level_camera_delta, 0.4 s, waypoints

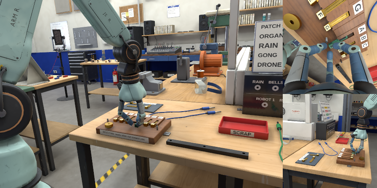R -37 283 701, 4 100 8, 100 -5 5, 19, tips 0 -17 145, 15 9 145, -15 9 145. Base. Camera 332, -2 25 97, 100 6 0

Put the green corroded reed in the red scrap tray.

R502500504500500500504t500498501i502501502m498501502 B500500500
